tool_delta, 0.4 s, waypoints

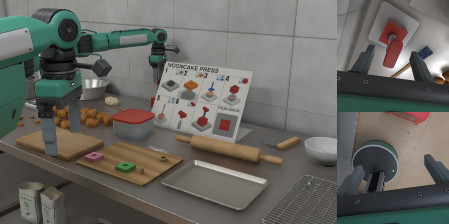R -203 274 705, 0 100 0, -13 0 -99, 110. L -48 413 1847, 0 100 0, -33 0 -94, 65. Base. Camera 575, 0 30 95, 100 0 0

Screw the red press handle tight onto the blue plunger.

R500500500500500500500 L500500500500499401505 B500500500
